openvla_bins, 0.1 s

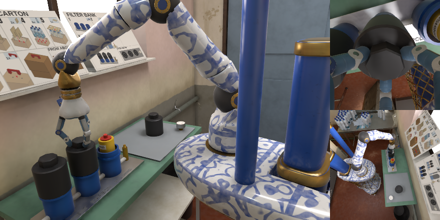R -279 100 796, 5 94 33, 95 -14 27, 44, tips 0 -31 147, 27 15 147, -25 16 146. Base. Camera 541, -5 -94 -32

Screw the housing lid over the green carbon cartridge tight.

127 128 129 128 128 128 83 128 128 128 128 129 128 128 129 128 128 128 128
